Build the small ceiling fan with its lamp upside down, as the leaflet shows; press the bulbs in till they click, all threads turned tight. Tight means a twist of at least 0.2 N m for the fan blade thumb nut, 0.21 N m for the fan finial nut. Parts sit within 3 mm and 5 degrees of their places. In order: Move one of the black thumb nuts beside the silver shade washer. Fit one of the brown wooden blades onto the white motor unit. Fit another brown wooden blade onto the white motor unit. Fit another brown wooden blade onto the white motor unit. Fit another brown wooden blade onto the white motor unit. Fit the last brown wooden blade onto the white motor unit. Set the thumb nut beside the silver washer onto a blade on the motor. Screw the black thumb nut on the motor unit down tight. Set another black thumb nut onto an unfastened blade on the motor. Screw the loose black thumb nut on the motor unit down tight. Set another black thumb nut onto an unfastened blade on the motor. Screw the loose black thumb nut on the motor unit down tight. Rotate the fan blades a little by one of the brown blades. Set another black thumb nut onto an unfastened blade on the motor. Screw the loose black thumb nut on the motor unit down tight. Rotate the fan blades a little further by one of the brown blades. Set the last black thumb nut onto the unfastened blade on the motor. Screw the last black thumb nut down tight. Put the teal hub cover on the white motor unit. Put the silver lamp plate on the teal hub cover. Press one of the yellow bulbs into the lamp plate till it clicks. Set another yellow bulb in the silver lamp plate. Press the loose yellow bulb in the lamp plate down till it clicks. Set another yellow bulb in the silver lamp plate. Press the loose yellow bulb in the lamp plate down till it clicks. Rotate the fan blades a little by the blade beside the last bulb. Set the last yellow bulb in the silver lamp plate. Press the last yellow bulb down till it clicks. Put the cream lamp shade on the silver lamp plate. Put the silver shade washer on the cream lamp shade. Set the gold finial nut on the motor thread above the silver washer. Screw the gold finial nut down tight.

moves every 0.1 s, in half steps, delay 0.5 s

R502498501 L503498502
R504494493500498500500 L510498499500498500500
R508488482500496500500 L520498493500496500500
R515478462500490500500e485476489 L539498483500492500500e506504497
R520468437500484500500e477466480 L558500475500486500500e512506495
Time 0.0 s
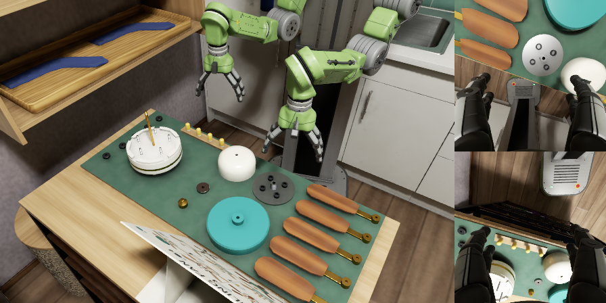C544 R491660489500600500596500473126t518426647i518574647m482574647r482426647e546623537 L542660417500600500404500527126t518574647i518426647m482426647r482574647e596617468

R525458415499480502500e467458465 L577500466499480502500e537516491
R529450401499476502500e465448452 L590500459499478502500e525514496
R533444394498474499500e465444441 L597500456500476500500e542514487
R532442392498474499500 L598498454500476500500
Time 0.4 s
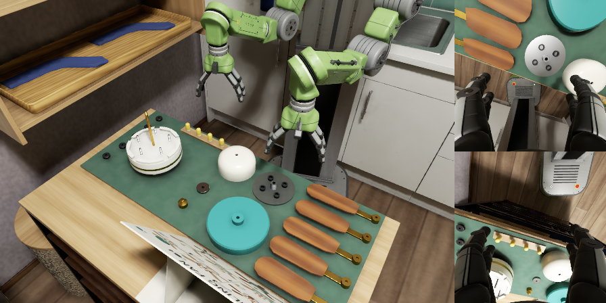C544 R492659486500600500597500475126t518426647i518574647m482574647r482426647e545622536 L544660416500600500403500525126t518574647i518426647m482426647r482574647e597618468

R531442393497474501500 L597500456500476500500
R529442392497474501500 L597498456501476498500
R529444392498474499500 L589498461501478498500
R530442391498474499500 L580498465498480499500
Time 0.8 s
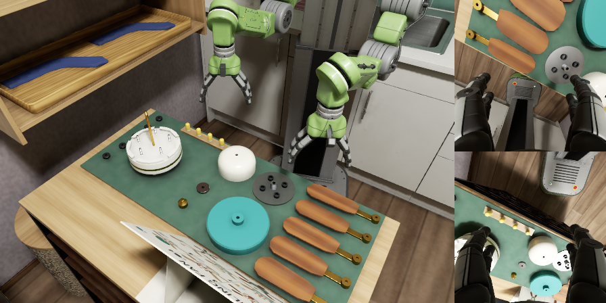C544 R497650467500600501600500491126t518426647i518574647m482574647r482426647e539613529 L561660408500600500401500511126t518574647i518426647m482426647r482574647e605621467

R529446401497476501500 L562498473498486499500
R525452413497478501500 L540498482499490497500
R517464434497484501500e494464441 L523498492
R511474456497490498500e497470461 L509498501500498500500
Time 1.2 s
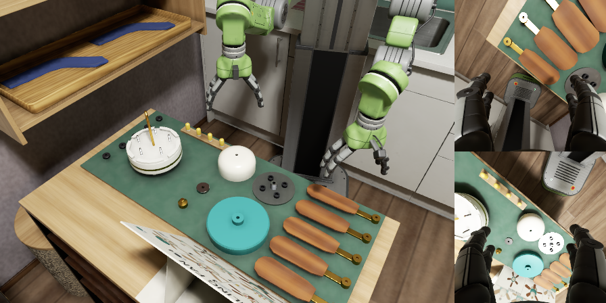C544 R503638444500600501599500510126t518426647i518574647m482574647r482426647e533602513 L581660398499600501400500493126t518574647i518426647m482426647r482574647e614623464

R506484478497494498500e498482480
hold
hold
hold
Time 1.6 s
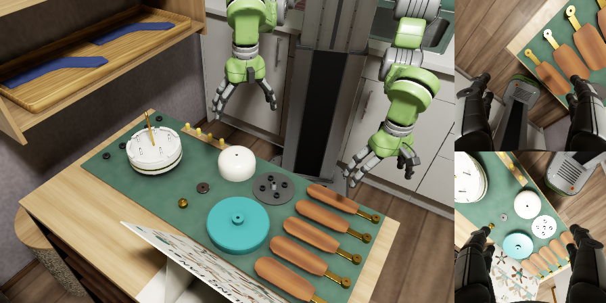C544 R509628423499600501596500527126t518426647i518574647m482574647r482426647e530592494 L593660392500600500402500483126t518574647i518426647m482426647r482574647e619623461

hold
hold
hold
L501496503
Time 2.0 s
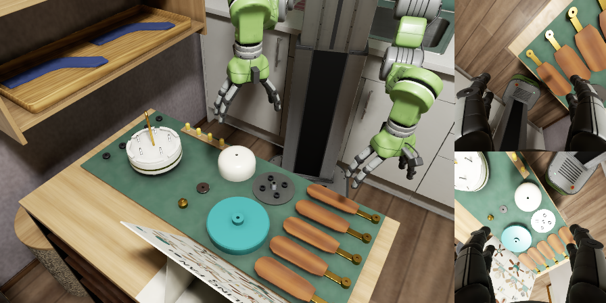C544 R510625418500600500595500531126t518426647i518574647m482574647r482426647e530587489 L593660393500600500402500482126t518574647i518426647m482426647r482574647e620622461

hold
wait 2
R502498504 B501499496
B505497487
B510493474
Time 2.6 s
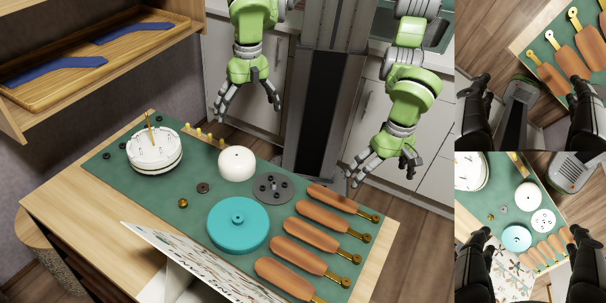C544 R510625418500600500595500530126t518426647i518574647m482574647r482426647e529587489 L593660392500600500402500482126t518574647i518426647m482426647r482574647e620622461

L497498501 B515489462
B519485451
B523483441
R494500503500500500500 B526480433
B527479427
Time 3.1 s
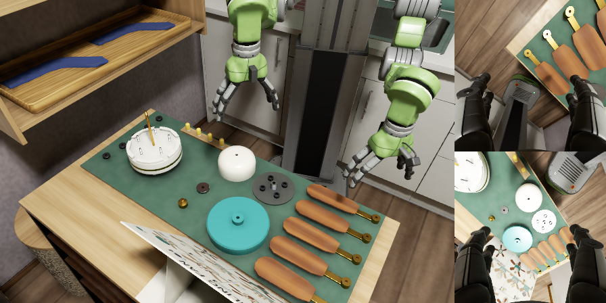C544 R508625420500600500596500529126t518426647i518574647m482574647r482426647e528587490 L591660392500600500401500484126t518574647i518426647m482426647r482574647e618622460

B528478424
B528477423
B528477425
B527479428
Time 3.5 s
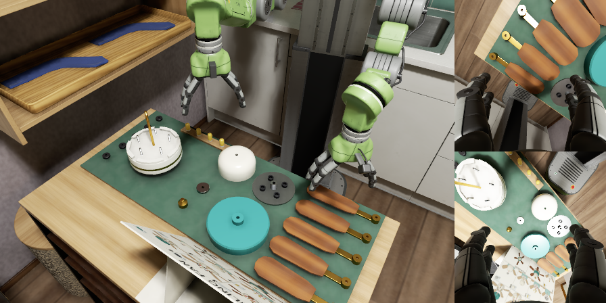C544 R488625425500600500598500518126t518426647i518574647m482574647r482426647e514587494 L568660389500600500400500495126t518574647i518426647m482426647r482574647e598622452

B525481433
B522483441
B518486452
B514490463
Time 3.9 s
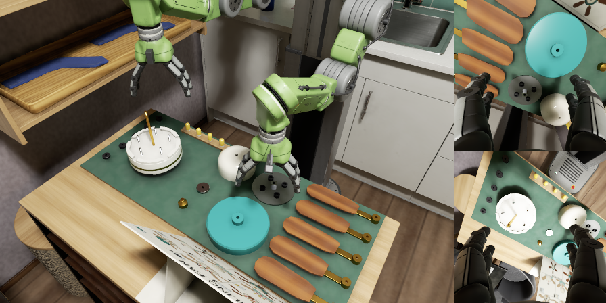C544 R449625446500600500600500493126t518426647i518574647m482574647r482426647e493587505 L516660391500600500402500520126t518574647i518426647m482426647r482574647e566622445

B510493475
B505497487
hold
hold
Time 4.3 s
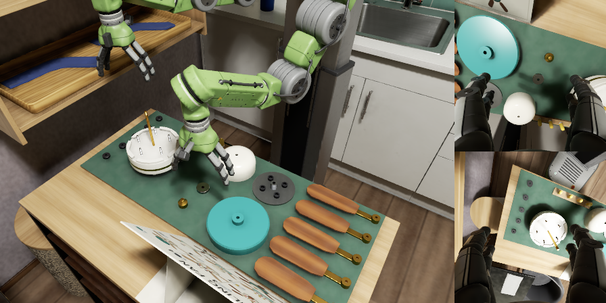C544 R421625470500600500596500473126t518426647i518574647m482574647r482426647e477587518 L476660402500600500408500540126t518574647i518426647m482426647r482574647e536622445

hold
hold
hold
R499502502500498500500t500501500i500499500m500499500r500501500 L507498500500492500500t500499500i500501500m500501500r500499500
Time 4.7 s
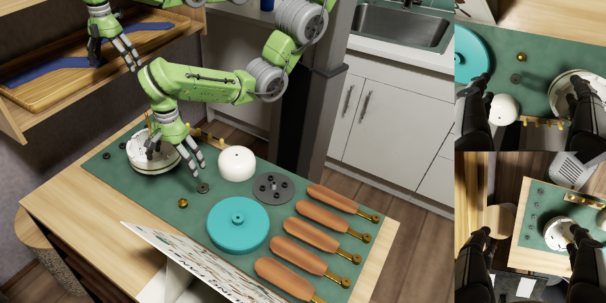C544 R412625481500600500594500465126t518426647i518574647m482574647r482426647e472587524 L461660409500600500412500547126t518574647i518426647m482426647r482574647e525622446

R500504500500496500500t500507500i500494500m500494500r500506500 L519498495500482500500t500493500i500507500m500507500r500493500
R501506498500492500500t500512500i500488500m500488500r500512500e497498498 L535496488500466500500t500488500i500512500m500512500r500488500
R501508494500490500500t500511500i500489500m500489500r500511500e498498496 L549496482500454500500t500489500i500511500m500511500r500489500
R500510493499488502500t500509499i500490499m500490499r500510499e496500495 L557496477500444500500t500491500i500511500m500511500r500489500e515504497
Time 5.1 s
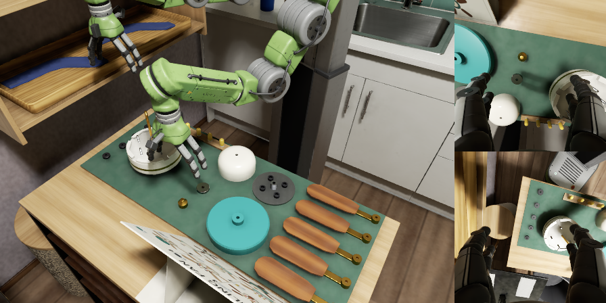C544 R413625480500600500594500465126t518426647i518574647m482574647r482426647e472587524 L462660408500600500412500547126t518574647i518426647m482426647r482574647e525622446

R500512493499486502500t500506500i500489500m500489500r500511500 L561498475500440500500t500494500i500511500m500511500r500489500
R497514494500486500500t500505500i500489500m500489500r500511500 L565498475500436500500t500495500i500511500m500511500r500489500
R495516493500484500500t500505500i500488500m500488500r500512500 L567496476500432500500t500495500i500511500m500511500r500489500
R497516494500484500500t500507500i500489500m500489500r500511500 L570496478500430500500t500493500i500511500m500511500r500489500
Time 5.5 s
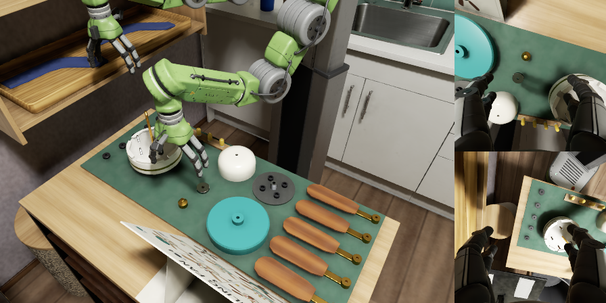C544 R412626480500600500595500468118t518433647i518567647m482567647r482433647e471587524 L465660407500600500406500534117t518567647i518433647m482433647r482567647e527623446

R499516495499484502500t500508500i500489500m500489500r500511500 L571496476498428499500t500492500i500511500m500511500r500489500
R497514494499484502500t500508500i500488500m500488500r500512500 L571496476499428497500t500492500i500511500m500511500r500488500
R496514491500484500500t500509500i500488500m500488500r500512500 L568496477501428498500t500492500i500512500m500512500r500488500
R496516491500484500500t500509500i500488500m500488500r500512500 L569496480500430500500t500491500i500512500m500512500r500488500
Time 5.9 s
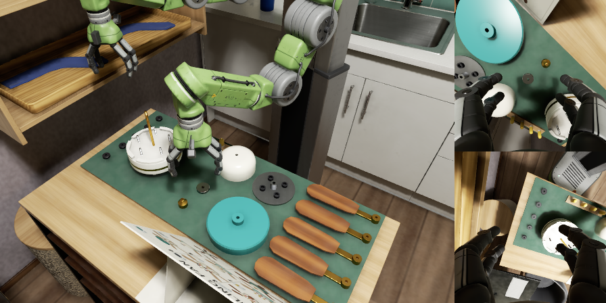C544 R411629478500600500597500477094t518443647i518553647m482553647r482447647e471587523 L478660401499600500400499491094t518557647i518447647m482447647r482553647e535625446

R497518494500484500500t500509500i500488500m500488500r500512500 L569498480500430500500t500491500i500512500m500512500r500488500
R497516494497484501500t500511500i500495500m500495500r500505500 L570498482498428499500t500489500i500511500m500511500r500489500
R497516494497484501500t500512500i500494500m500494500r500506500 L572496483499428497500t500488500i500506500m500506500r500494500
R497516494500484500500t500512500i500497500m500497500r500503500 L571496485501430498500t500487500i500504500m500504500r500496500
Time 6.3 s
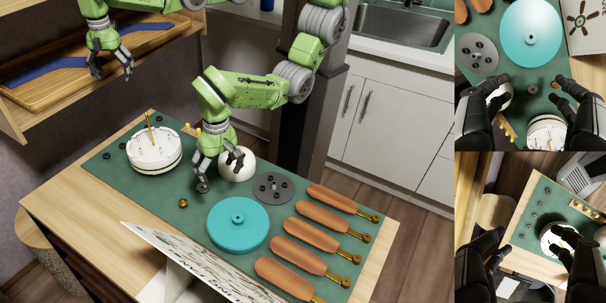C544 R410633477500600500599500489071t518452647i518540647m482540647r482460647e470589522 L493659396500600500419500441072t518548647i518460647m482460647r482540647e543625448

R497516494500484500500t500507498i500486496m500486496r500514496 L571496485500430500500t500497499i500505499m500505499r500495499
R497514494499484502500t500501500i500499500m500499500r500501500 L571498485500428500500t500486495i500523491m500523491r500477491
R495516493499484502500t500502500 L571498488501428498500t500496500i500501500m500501500r500500499
R495516493500484500500 L573498489501428498500t500489497i500511496m500511496r500489496
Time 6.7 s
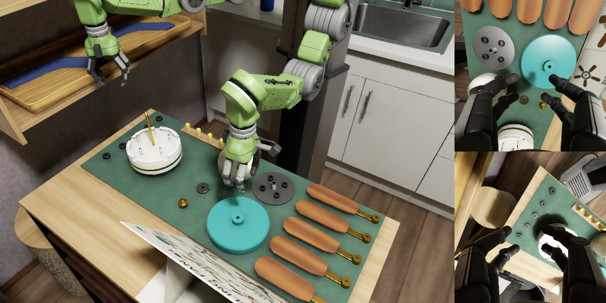C544 R409637474500600500600500502046t518464647i518527647m482527647r482473647e469590521 L508659391499600500461499408046t518536647i518474647m482474647r482526647e550625450

R497516494500484500500 L572496491498430499500t500503502i500488504m500488504r500512504
R497514494499482502500 L572496491498430499500
R497516494500484500500 L571498492501428498500i500490503m500490503
R497516494500484500500 L571496492501428498500
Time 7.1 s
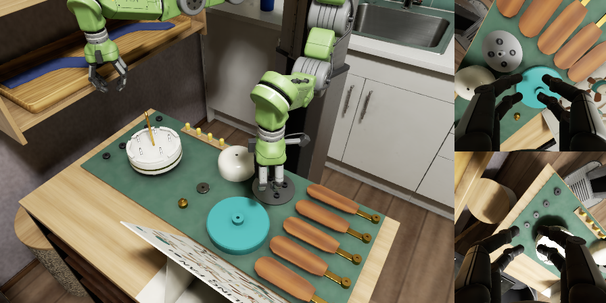C544 R408640473500600500599500514027t518475646i518518645m482518645r482482645e468591520 L523658388499600500514500401025t518525646i518483645m482483645r482516645e556624452

R497516494500484500500 L573496493501430498500
R495516493499484502500 L574496496498430499500
R495516493497484501500 L573498498498428499500
R497516494498484499500 L573498498500428500500
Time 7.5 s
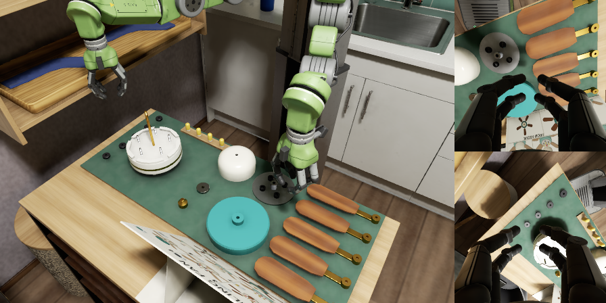C544 R407644470500600500596500526031t518477646i518523647m482523647r482477647e467592518 L539658385500600500562500422022t518520646i518482646m482482646r482518646e560624454

R497516494500484500500 L573496498500430500500
R495514493499484502500 L573496501501430498500
R497516494499484502500 L573496501501428498500
R497516494500484500500 L575496502498428499500
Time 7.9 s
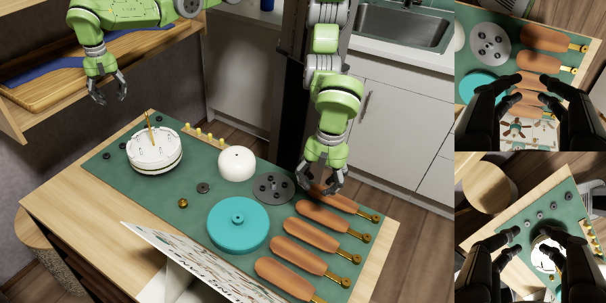C544 R406648469500600501593499536031t518477646i518523647m482523647r482477647e465592517 L552657383500600500591500459028t518522646i518478647m482478647r482522646e564623455

R496516495500484500500 L574496503498428499500
R496514495500484500500 L569496505501434498500
R496512495499486502500 L560496504501444498500
R498508496499490502500 L545498503498458499500
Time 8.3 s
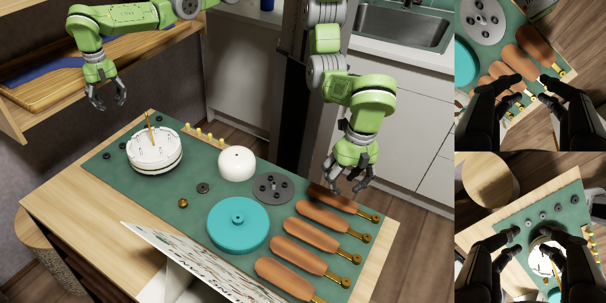C544 R404652466500600500587500549031t518477646i518523647m482523647r482477647e464593515 L570657383500600500598500518028t518522646i518478647m482478647r482522646e567622454

R498506499500494500500 L530498503498472499500
L517496503500484500500
R501500503
hold
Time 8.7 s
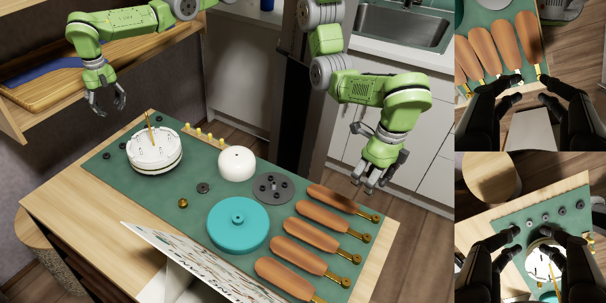C544 R403655465500600500581499559031t518477646i518523647m482523647r482477647e463593514 L585656383500600500576500565028t518522646i518478647m482478647r482522646e570622453

hold
hold
hold
hold
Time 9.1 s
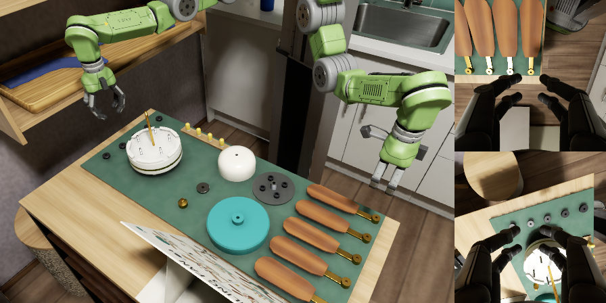C544 R403657464500600500577500563031t518477646i518523647m482523647r482477647e462593513 L593656383500600500559500581028t518522646i518478647m482478647r482522646e572622452

hold
L500498504
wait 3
R502504504 L501504503
R502516504e500518500 L501516503e500516500
